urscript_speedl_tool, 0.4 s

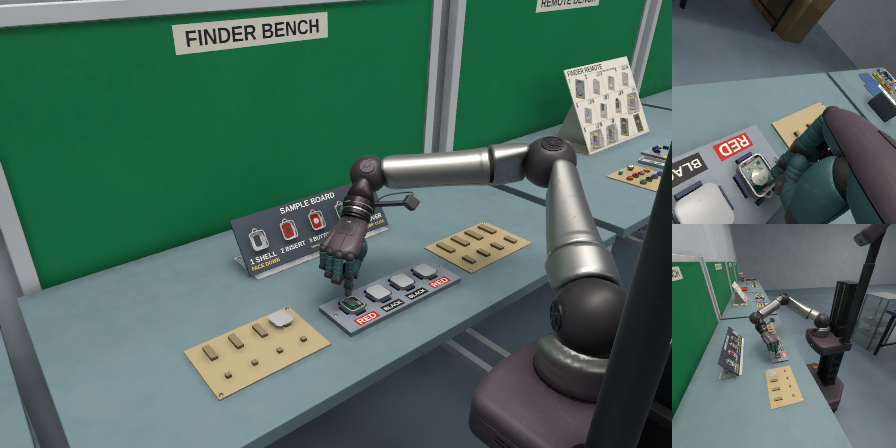R 15 576 848, -8 98 -19, -39 -20 -90, 0, tips 21 44 81, 17 48 125, 6 44 74, -10 41 66, -23 39 59. Base. Camera 625, -1 46 89, 100 1 0

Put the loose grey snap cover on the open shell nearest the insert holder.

speedl(in_tool([0.022, 0.034, 0.031, -0.01, -0.01, 0.00]), a=5)
rq_move(255)
set_thumb([0.000, 0.000, 0.000])
set_index([0.000, 0.000, 0.000])
set_middle([0.000, 0.000, 0.000])
set_ring([0.000, 0.000, 0.000])
set_little([0.000, 0.000, 0.000])
set_base([0.000, 0.000, 0.000])
